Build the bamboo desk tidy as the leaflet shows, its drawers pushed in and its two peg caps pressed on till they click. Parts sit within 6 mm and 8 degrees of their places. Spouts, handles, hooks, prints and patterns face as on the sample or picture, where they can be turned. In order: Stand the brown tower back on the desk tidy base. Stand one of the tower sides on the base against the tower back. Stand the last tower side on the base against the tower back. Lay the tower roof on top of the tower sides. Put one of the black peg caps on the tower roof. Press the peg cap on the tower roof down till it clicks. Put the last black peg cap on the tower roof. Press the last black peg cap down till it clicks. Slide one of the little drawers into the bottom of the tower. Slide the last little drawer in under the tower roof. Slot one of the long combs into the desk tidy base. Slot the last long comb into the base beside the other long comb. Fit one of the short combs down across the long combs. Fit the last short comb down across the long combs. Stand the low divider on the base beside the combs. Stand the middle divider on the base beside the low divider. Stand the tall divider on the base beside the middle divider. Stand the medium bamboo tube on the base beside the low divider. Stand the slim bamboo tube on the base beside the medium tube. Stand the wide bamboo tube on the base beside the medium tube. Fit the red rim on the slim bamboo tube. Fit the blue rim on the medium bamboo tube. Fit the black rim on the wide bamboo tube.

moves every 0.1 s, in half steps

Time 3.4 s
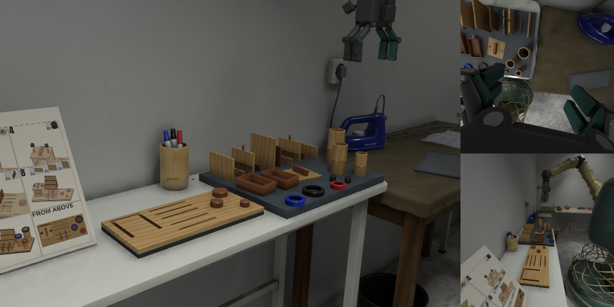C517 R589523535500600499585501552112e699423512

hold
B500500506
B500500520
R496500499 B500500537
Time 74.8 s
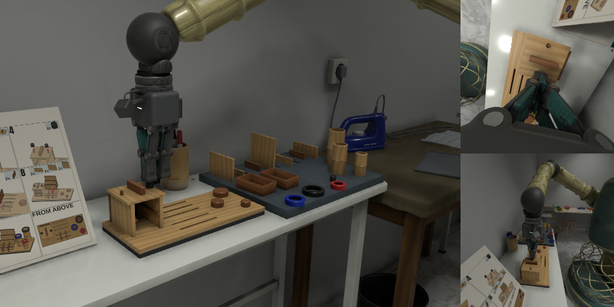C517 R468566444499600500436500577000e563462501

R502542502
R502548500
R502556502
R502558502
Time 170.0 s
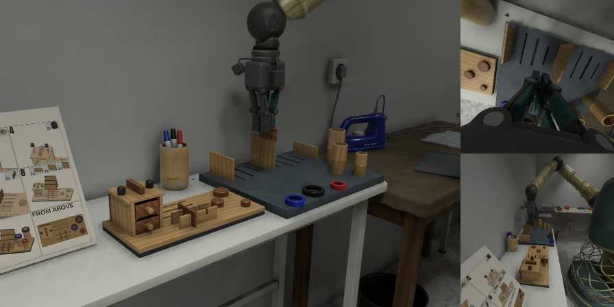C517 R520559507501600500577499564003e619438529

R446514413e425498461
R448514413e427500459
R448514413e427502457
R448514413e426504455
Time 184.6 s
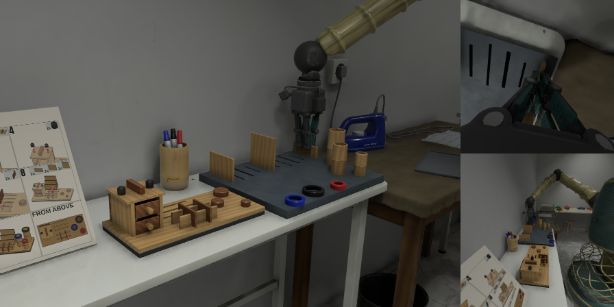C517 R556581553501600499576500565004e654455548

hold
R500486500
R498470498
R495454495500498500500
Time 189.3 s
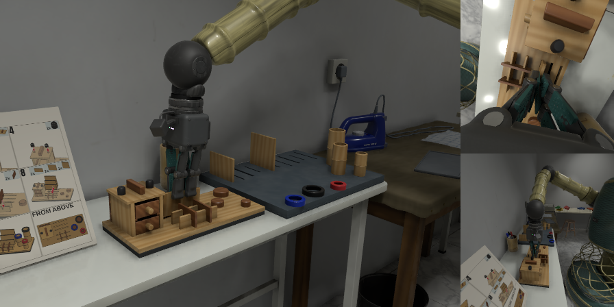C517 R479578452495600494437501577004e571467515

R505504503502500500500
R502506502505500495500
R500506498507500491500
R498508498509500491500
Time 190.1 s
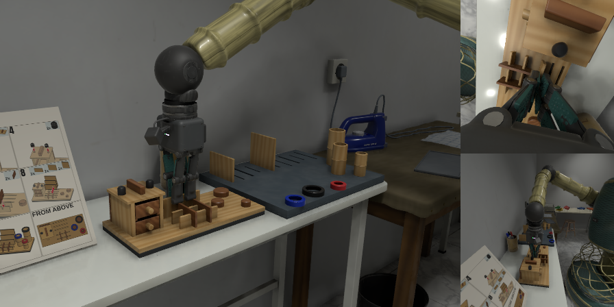C517 R479580452501600499436501577004e568467511

hold
R500510500
R500516500
R500518500
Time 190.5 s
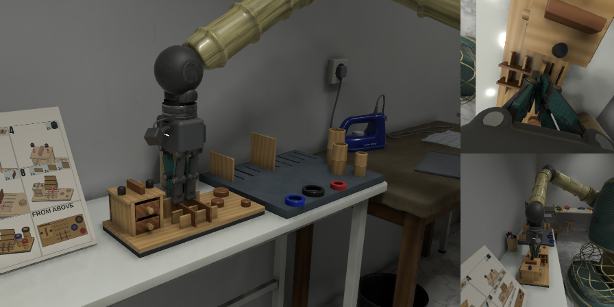C517 R479580452501600500436501577004e567467511

R500520500
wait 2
R500514500
R500508500
R500506500
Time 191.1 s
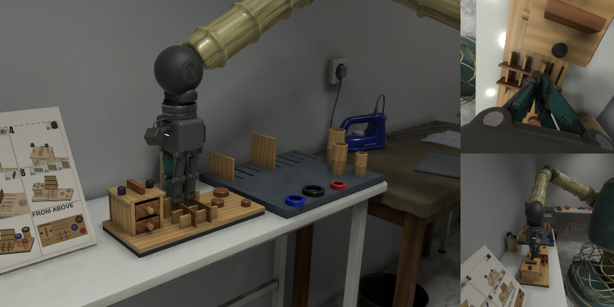C517 R479580452501600500436501577004e567467511

hold
hold
R500506500500500500510
R500506500500500500504
hold
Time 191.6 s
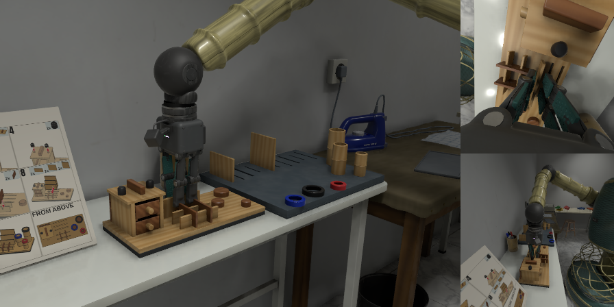C517 R479581452501600500436501577011e567467511

hold
hold
hold
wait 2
R500486500
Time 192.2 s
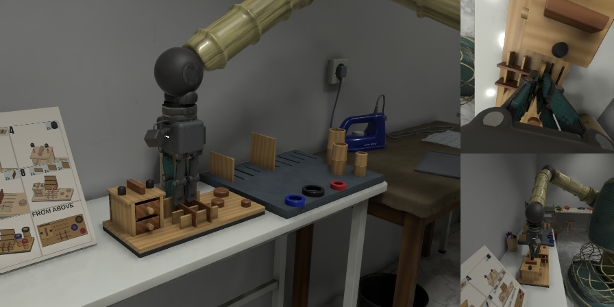C517 R479581452501600500436501577010e567467511

R500470500
R502456502500502500500e515482506
R503454508500508500500e520480509
R510462529500524500500e528474514
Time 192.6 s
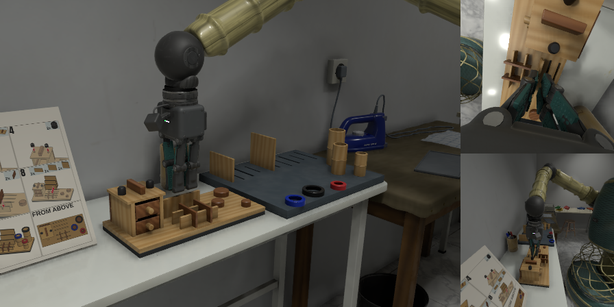C517 R479573453501600500438501579010e570463512

R517472548500542500500e537468519
R524484565500556500500e542468522
R528492575500564500500e544468522
R528496577500566500500e543470520
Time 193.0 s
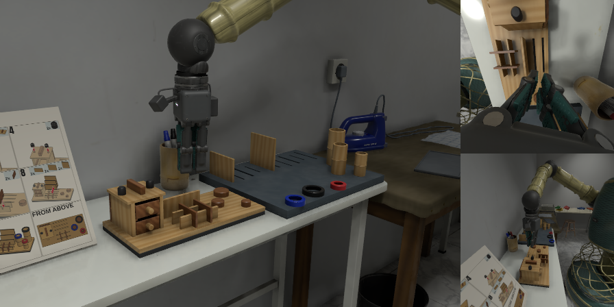C517 R484568466500600499473501596010e579456516

R528496577500568500500e543470518
R530496574500568500500e541470514
R528494577502566500500e540470512
R528494577502566500500e538472510
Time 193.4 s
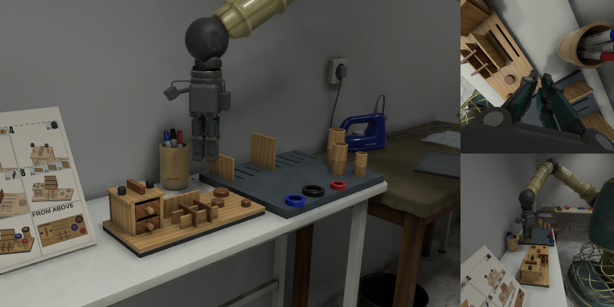C517 R490568482500600500523500597010e588450519

R528494577500566500500e536474509
R527496573500566500500e533474505
R525496569502562500500e529478504
R520498552502546500500
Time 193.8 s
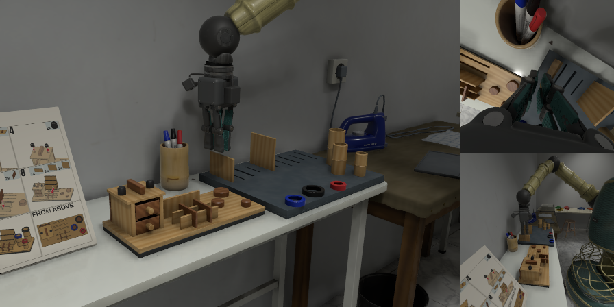C517 R496567499499600500566500575010e595445521

R513498534500530498500
R507500517500516498500
hold
hold
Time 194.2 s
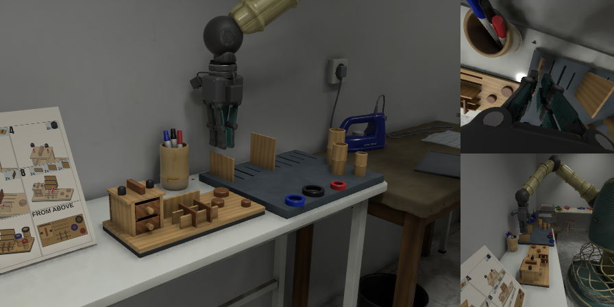C517 R498567503500600500576500564010e597444521

hold
hold
R500510500500500500508
R500524502
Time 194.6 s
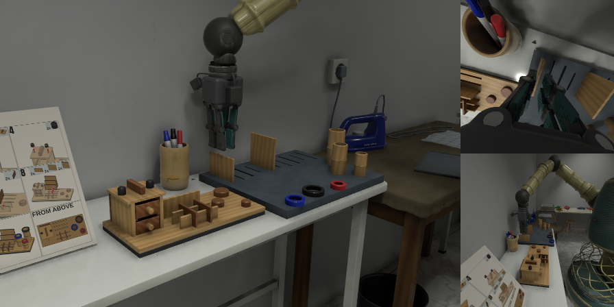C517 R498568503500600500576500564018e597444521

R500540502
R500546502e481522505
R500536500e484520504
R500524500e490514502
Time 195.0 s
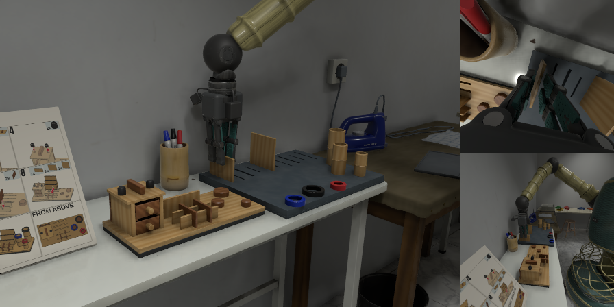C517 R498577504500600500576500565018e593448522

Re494506499
hold
hold
R500500500
R500500500502500500482
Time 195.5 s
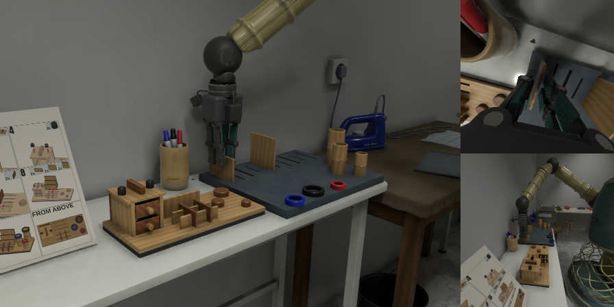C517 R498577504500600500576500565018e593448522

hold
hold
R500500500
hold
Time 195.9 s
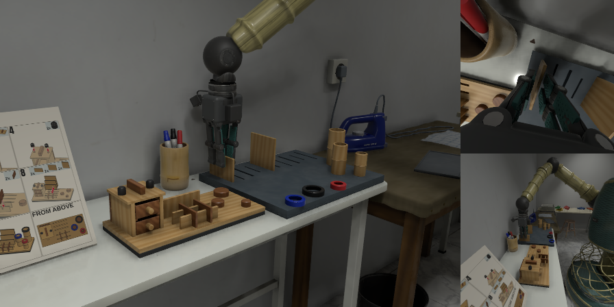C517 R498577504500600501576499565018e593448521

hold
hold
hold
hold
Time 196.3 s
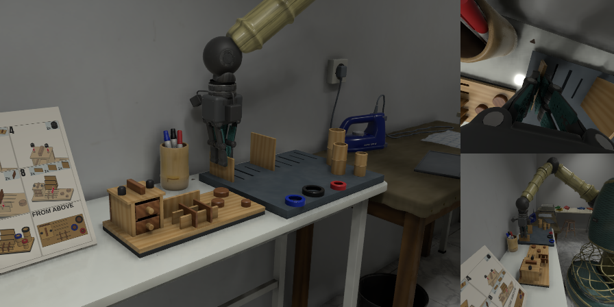C517 R498577504500600501576499565004e593448521

hold
R500486500
R500472498
R499460496500498498500e514488502
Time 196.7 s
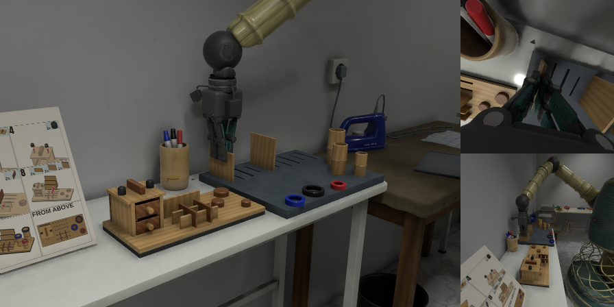C517 R498573504501600501576499565004e594447521

R497458490500492498500
R488464474498476500500
R479474453500458500500
R473482439500444500500e479512495
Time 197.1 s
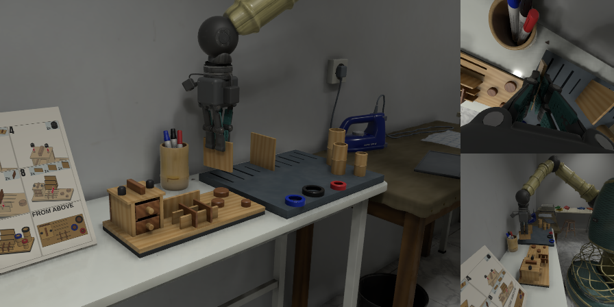C517 R494566497501600501560499580004e594445520

R467490432500438500500e473522498
R469492432498436500500
R469492430498436500500
R469492430500436500500e466522489
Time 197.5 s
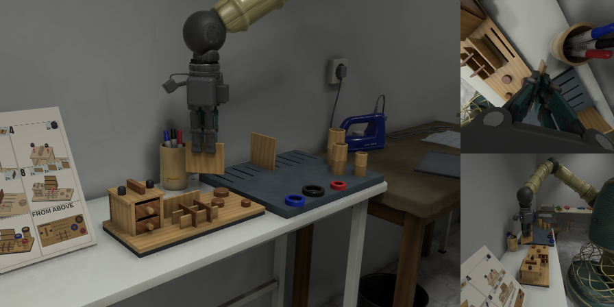C517 R488564482501600500515500599004e588450519

R469494430500436500500e464526489
R469494432498436500500e466526489
R469494430498436500500e463526485
R469494432500438500500e463526483
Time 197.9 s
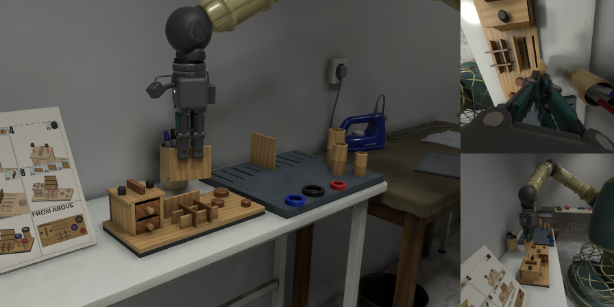C517 R482563469500600500473500596004e580455516

R469500432500440500500e461530482
R475516445498450500500
R482532458498462500500
R490534477500478502500
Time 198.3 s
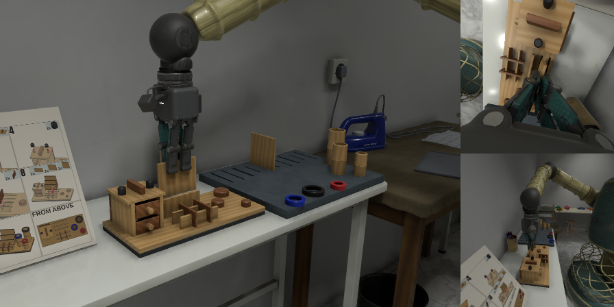C517 R476567456501600500438501578004e571462512

R497528490500492502500
R500516500
hold
hold
hold
